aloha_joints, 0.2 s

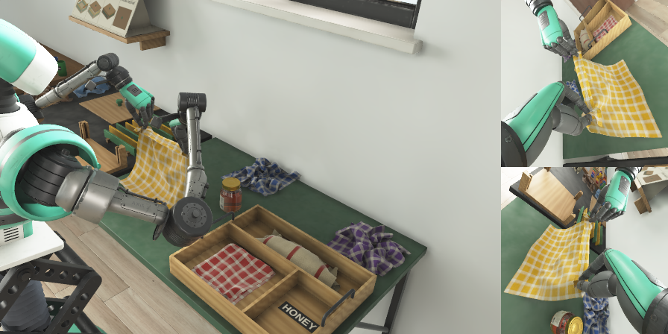R joints 60 37 -39 110 74 -85 -26, 493 -75 218, 19 -5 -98, 22 98 0, 0, tips 15 41 125, 17 53 126, 7 45 63, -10 43 56, -22 42 51. L joints 54 44 -29 111 79 -87 -34, 489 140 217, 18 4 -98, -22 98 0, 0, tips 16 -40 123, 17 -55 124, 7 -45 63, -10 -42 56, -22 -42 51. Torso joints 238. Base. Camera -236 -1032 888, 62 58 -52, 70 -71 5
[0.939, 0.766, -0.514, 1.945, 1.384, -1.511, -0.585, 0.00, 0.016, -0.040, 0.123, 0.017, -0.055, 0.124, 0.007, -0.045, 0.063, -0.010, -0.042, 0.056, -0.022, -0.042, 0.051, 1.052, 0.642, -0.674, 1.923, 1.286, -1.479, -0.460, 0.00, 0.015, 0.041, 0.125, 0.017, 0.053, 0.126, 0.007, 0.045, 0.063, -0.010, 0.043, 0.056, -0.022, 0.042, 0.051, 0.238, 0.000, 0.000, 0.000]

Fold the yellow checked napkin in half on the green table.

[0.937, 0.749, -0.535, 1.901, 1.352, -1.487, -0.618, 0.00, 0.017, -0.053, 0.118, 0.019, -0.043, 0.120, 0.007, -0.045, 0.063, -0.010, -0.042, 0.056, -0.021, -0.041, 0.051, 1.042, 0.632, -0.689, 1.882, 1.259, -1.446, -0.495, 0.00, 0.017, 0.061, 0.117, 0.020, 0.032, 0.117, 0.007, 0.045, 0.063, -0.010, 0.043, 0.056, -0.021, 0.042, 0.051, 0.238, 0.000, 0.000, 0.000]
